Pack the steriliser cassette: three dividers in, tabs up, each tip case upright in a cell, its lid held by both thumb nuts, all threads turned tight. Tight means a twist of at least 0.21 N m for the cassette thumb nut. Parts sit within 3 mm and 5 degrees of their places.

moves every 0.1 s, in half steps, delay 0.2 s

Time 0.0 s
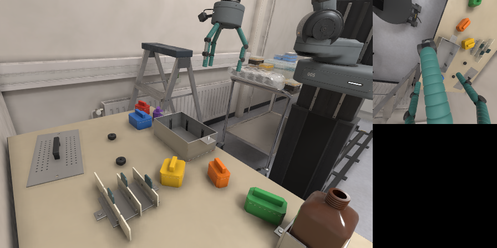C527 R530534429493599487524489404128e582428426

hold
B505500500
B518500500
B534500500
B545500500
B548500500
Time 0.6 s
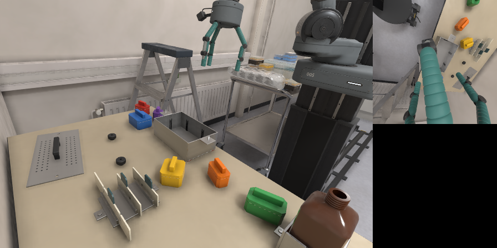C527 R523533423492599487524489404128e577428421

B540500500
B523500500
hold
hold
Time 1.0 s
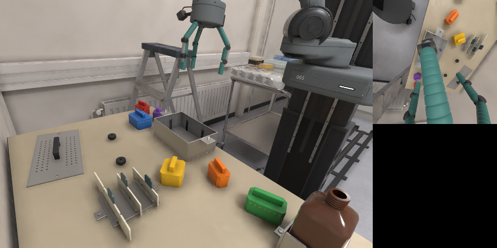C527 R510534413493599487524489404128e563428411

hold
hold
hold
hold
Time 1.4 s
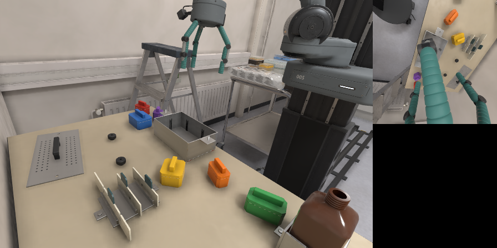C527 R512534414493599487524489404128e564428411

hold
hold
hold
Re506508499
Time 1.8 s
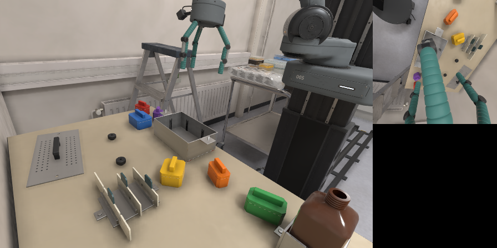C527 R512534414493599487524489404128e564428411

R500498500e508514498
Re511516498
Re511518498
Re513524499
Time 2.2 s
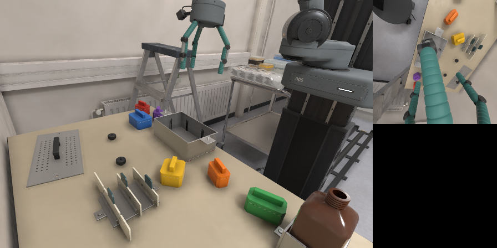C527 R512533414493599487524489404128e565430411

Re516528498
Re516532498
Re514534497
Re514536497
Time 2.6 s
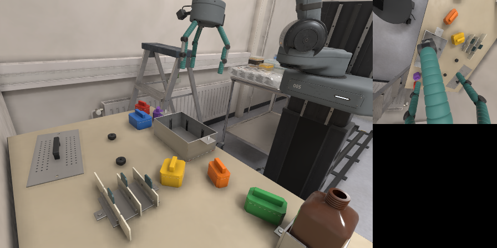C527 R511533414492599487524489404128e569436410

Re513538499
Re512540501
Re511540502
Re508540503
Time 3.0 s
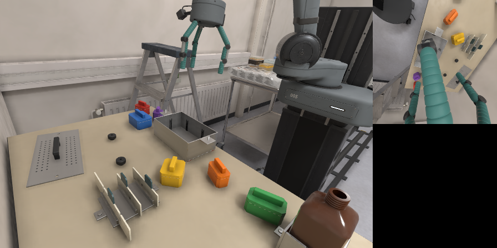C527 R511533414492599487524489404128e572444410

Re506540502
Re506540502
Re503540502
Re502540504
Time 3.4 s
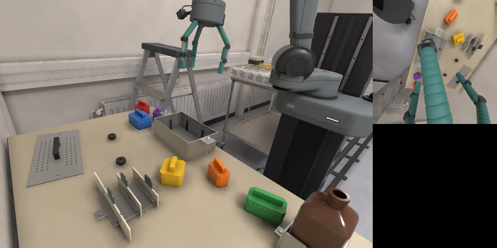C527 R512533414492599487525489404128e574453410

Re501540506
Re499538504
Re498532503
Re498524503
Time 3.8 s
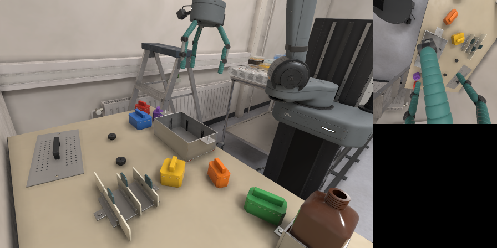C527 R511533414492599487525489404128e574462411

R500502500e498520503
Re498516503
R500502500
hold
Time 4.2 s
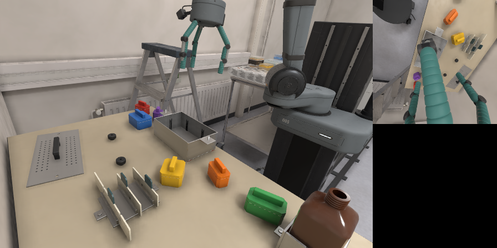C527 R512533414492599487525489404128e574466411

hold
hold
R492508487501484503460
R482516469503464507460
R467530442505446511460
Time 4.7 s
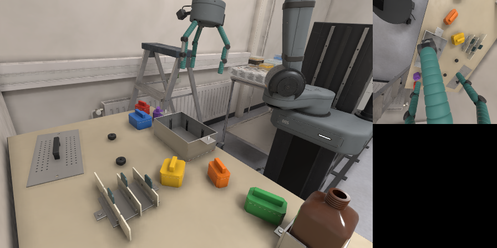C527 R511534414492599487526489404128e574466411

R454540418506436513460
R447546407506436513460
R446548401506438513460
R444548400506442513460
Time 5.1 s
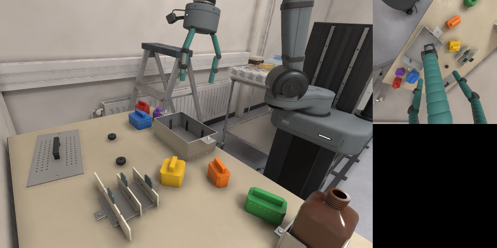C527 R504541400491599487563495423100e568468407

R444548400506442513460
R444550400506442513460
R443550402506444513462
R443550402506444513500
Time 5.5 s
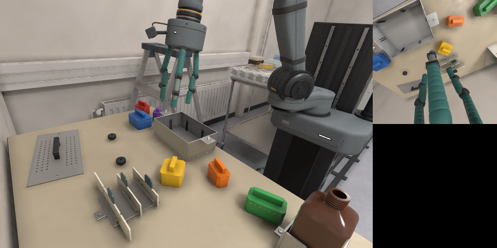C527 R491553376489598487593506463059e556472398

R445548403506444513500
R443550402504442515500
R443550402504442515500
R444550404507442514500
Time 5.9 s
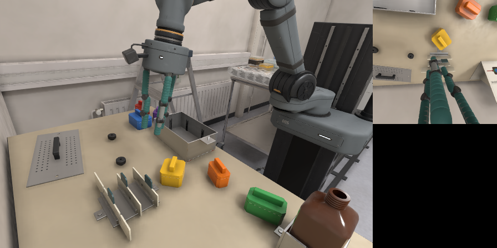C527 R480562357487598486599513499030e543482386

R446550411507442514500
R455544427507446514500
R465534445506452513500
R477520466503464509500
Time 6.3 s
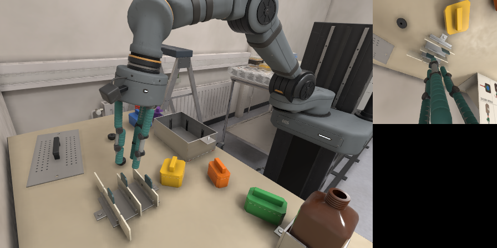C527 R470573338484598486588520542030e532498375

R487510484503478507500
R493504493
R495500497499498502500
R498500499
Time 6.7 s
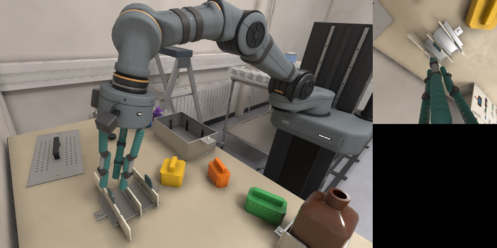C527 R466577331482597485575523562030e529504372

hold
hold
R496510499
R493522500
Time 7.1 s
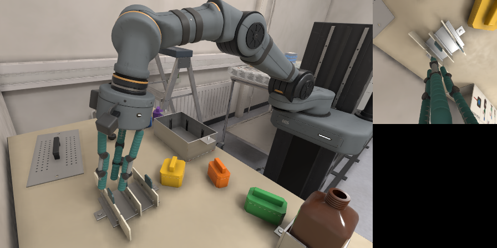C527 R465577331482597485575524562030e529504372

R491528499
R492526497
R495522497
R497520498
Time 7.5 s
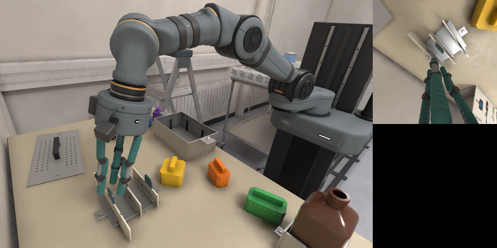C527 R464582331482597485575524562030e528507371

R497512498
hold
R500500500
hold
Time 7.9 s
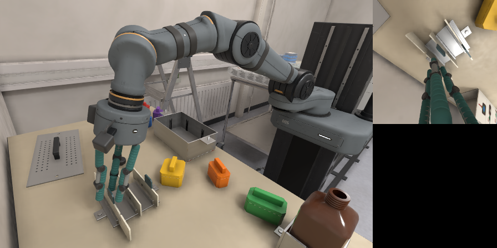C527 R463585330482597485575524562030e527509371

R500500500500500500470
hold
hold
hold
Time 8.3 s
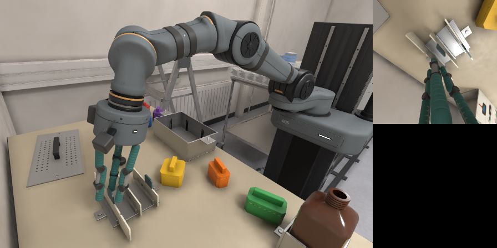C527 R463585330482597485575524562022e527508371

hold
hold
hold
hold
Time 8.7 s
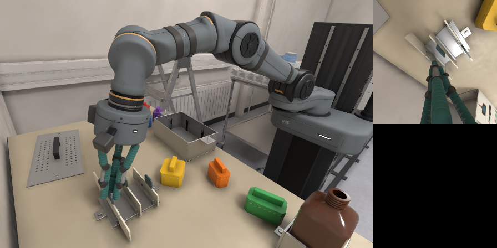C527 R464585331482597485575523562012e527508371

R494474494
R496448495499494502500
R500428507499472502500
R510426524500446500500
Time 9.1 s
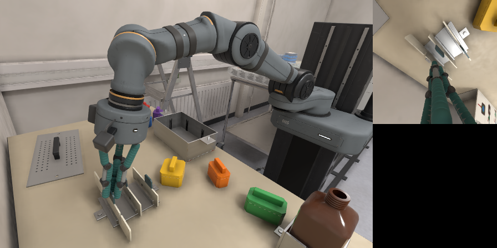C527 R464581331483598485574522563008e527509371

R523438552504428498500
R533452570505418496500
R541466583507412497500
R545476591507412497500
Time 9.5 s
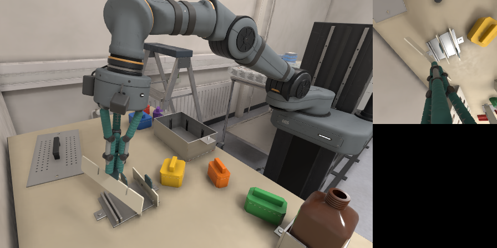C527 R467568338490598481542521588007e526502380

R549482596508412498500
R550486598508412498500e516464562
R550488601510412499500e522464561
R551492604509412501500
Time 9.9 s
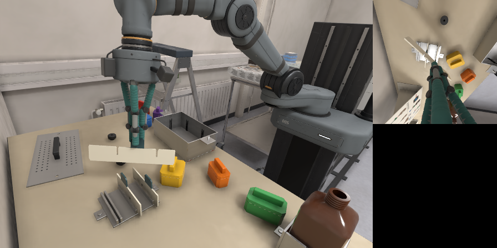C527 R477563360503599484472516595007e529491394

R551494604508412503500
R549496603508410503500
R546498601507412504500
R546500601505412503500
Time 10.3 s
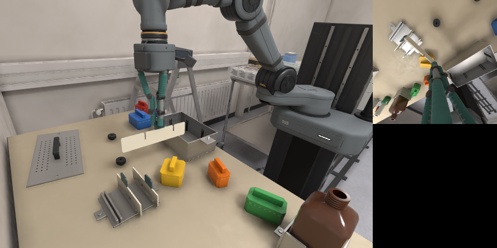C527 R486561379506599492424510564007e537482408

R545502598505412503500
R543504594504412505500
R538506583501414506500
R533506573501418506500
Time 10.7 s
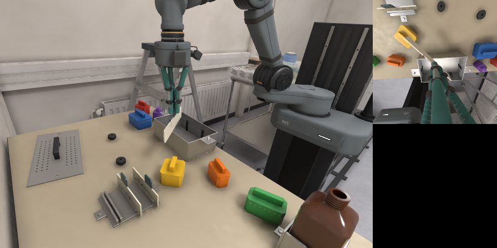C527 R497562403504600499400504496007e548474420

R525508553499432504500
R515508534499446502500
R508506520500464500500
R503504509502478501500
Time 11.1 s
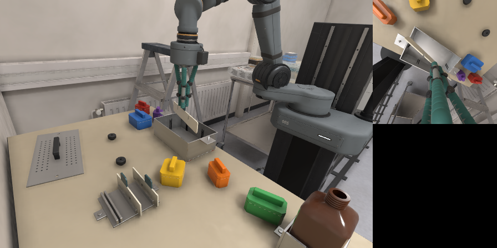C527 R502563414501600499413500450007e556471429

hold
R500500500500496500500
hold
hold
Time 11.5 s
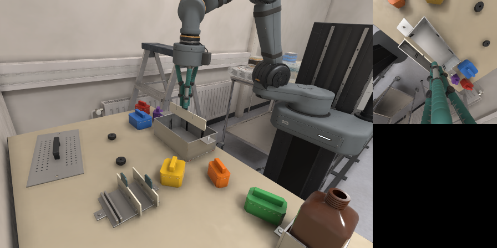C527 R503564416500600500422500438007e557471430

hold
R504502498
R507502497502500501500
R508504496504500501500
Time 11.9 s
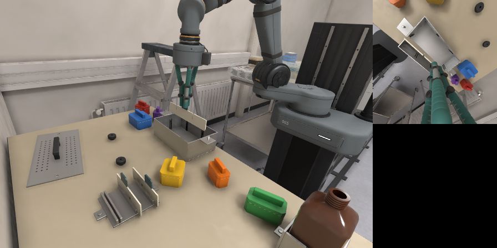C527 R503564416500600500422500438007e557471430

R505508496504500501500
R501510498
R502510501
R502510501
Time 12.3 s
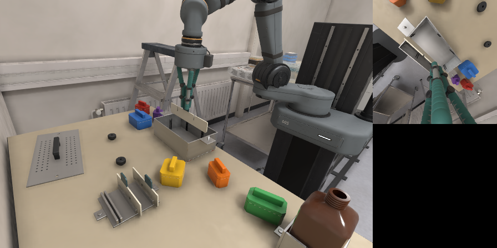C527 R504566415500600502422501438007e557471429

R500512500
R500512500
R499512502
R500510500
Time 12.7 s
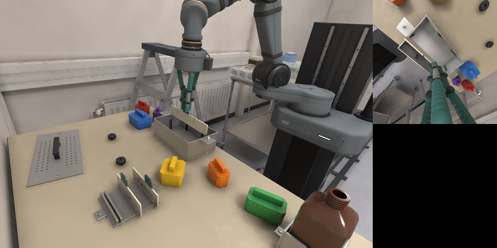C527 R504568416500600502422501438007e556471429

R500510500
R500512500
R500512500
R500510500
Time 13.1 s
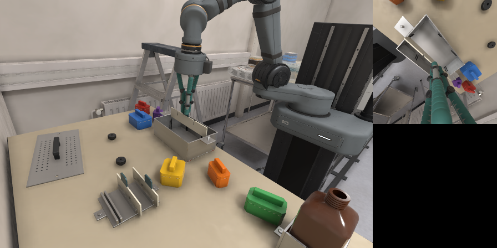C527 R504571416500600502422501438007e555471429

R500510500
R500512500
R500512500
R500510500
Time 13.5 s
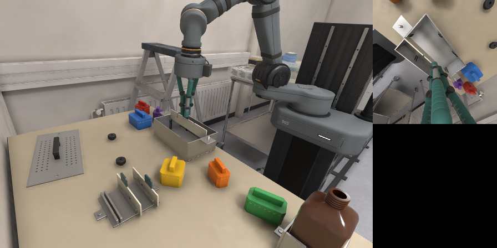C527 R504574416500600502422501438007e554472429

R500510500
R501512498
R501512498
R501510498
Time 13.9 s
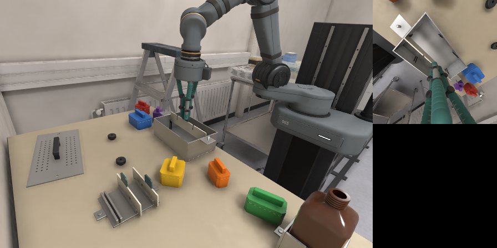C527 R504576416499600502422501438007e553472428

R500510500
R500512500
R501512498
R501510498
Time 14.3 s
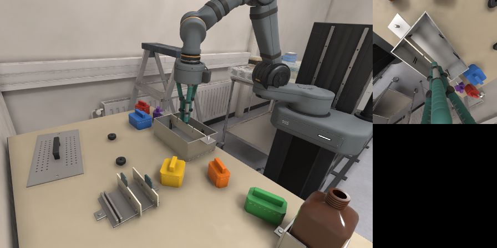C527 R504578416500600502422501438007e552473428

R501510498
R500512500
R500512500
R501512498
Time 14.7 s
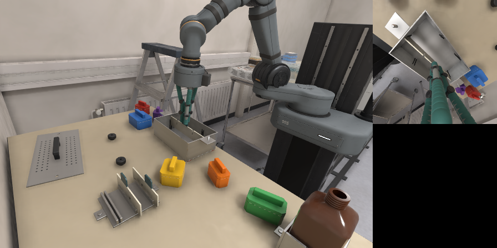C527 R504581416499600502422501438007e551473428

R501510498
R501510498
R501512498
R501512498
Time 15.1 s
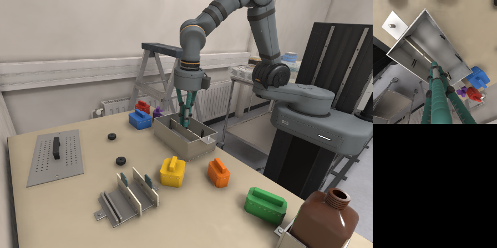C527 R504583416499600502422501438007e550474427

R501512498
R501510498
hold
hold
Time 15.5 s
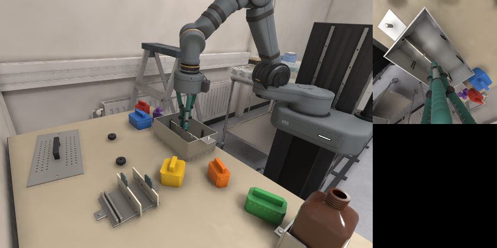C527 R504585416500600502422501438007e548475427

R501502498
hold
R501502498500500500512
hold
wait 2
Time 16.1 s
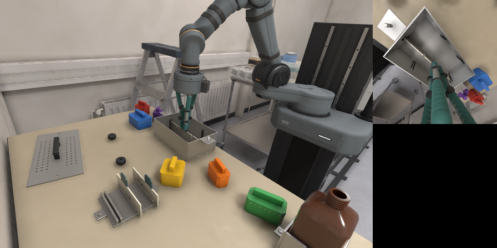C527 R504586415500600502422501438014e548475427

R499494502
R498476496
R494460484498500499506
R483464450493500496500
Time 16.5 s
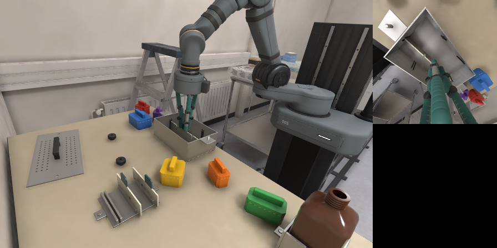C527 R504585415500600502422501438019e549474427

R469476414491500492500
R460486394491498492500
R458490387492498494500
R459492388492500494500
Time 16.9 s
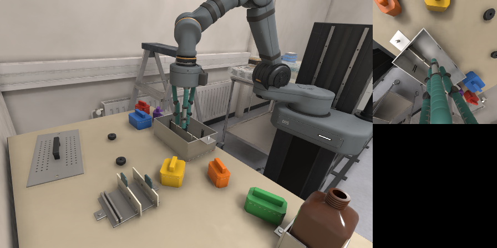C527 R499578402504600497422501438025e544477420

R459494388490500493500
R458496387489498495500
R458498387491500496500
R461498390491500496500
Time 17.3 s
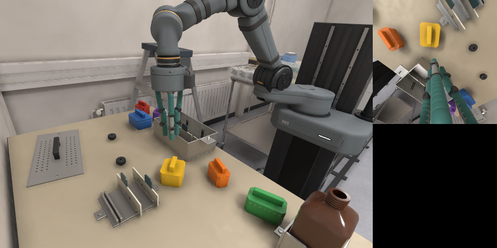C527 R491576378509599491423502437025e534486405

R462500395491498496500
R466504410491498496500
R471506428492500497500
R480506451494500498500
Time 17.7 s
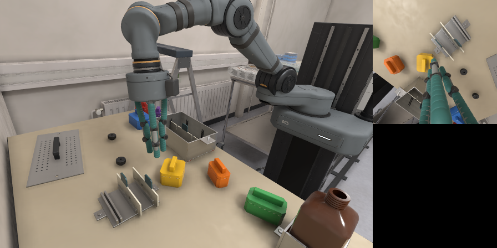C527 R483575354514598485423501436025e524501390

R488506471496500499500
R493504486
R496500495497500501500
hold
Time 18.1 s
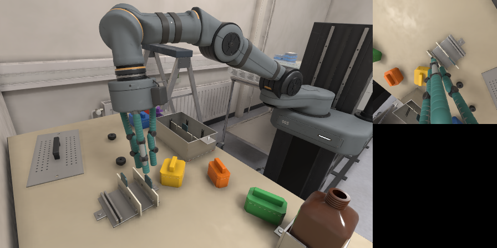C527 R480577344516597482423501436025e520511384

hold
hold
R502516497
R506532492500502500500
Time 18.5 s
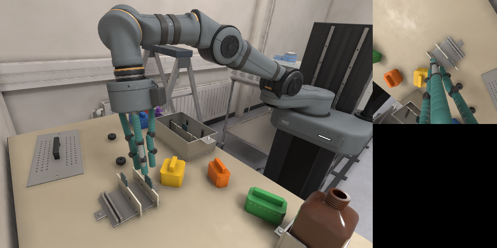C527 R480577344516597481423500436025e520511384

R504534491
R502528494
R503524495
R502520497
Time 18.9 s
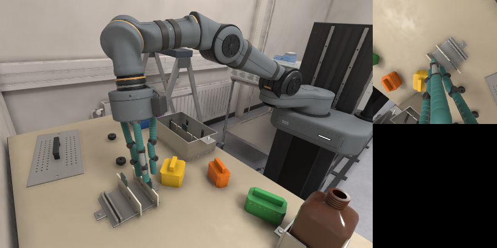C527 R481583343516597481423500436026e521511384

R502512497
hold
R500500500
hold
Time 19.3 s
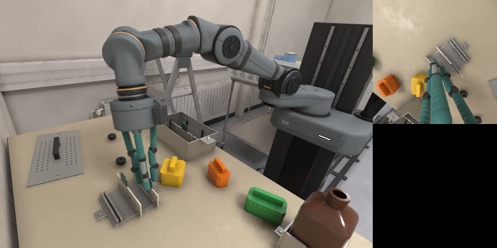C527 R481586342516597481423500436026e521511384

R499500502500500500474
hold
hold
hold
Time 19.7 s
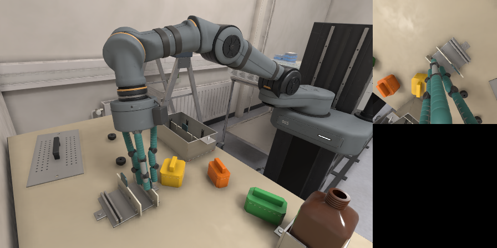C527 R481586342516597481423500436018e521511384

hold
hold
hold
hold
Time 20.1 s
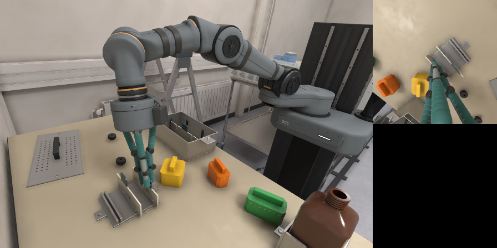C527 R481586342516597481423500436008e521511384

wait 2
R498474499
R501448503499504502500
R503434524499522502500
R507432555500544500500
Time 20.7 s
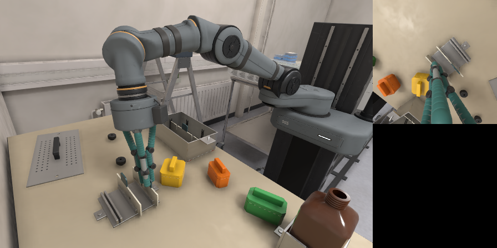C527 R481581342515597481422500437007e522509384

R510440586498558499500e542410588
R514456605499560497500
R517468618499560497500
R519476616499558497500
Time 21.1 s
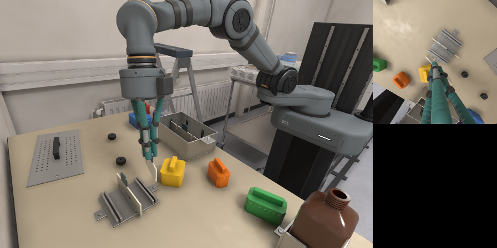C527 R482569359506597476404499472007e531490401

R517480618501558498500
R518484620502558497500
R518488620501556496500
R515492621501558498500
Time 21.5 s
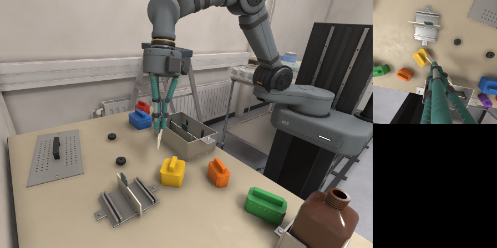C527 R486564385495597475401499516007e544477419

R515498618501560498500
R515502614501560498500
R511510594501554498500
R508516570501546498500
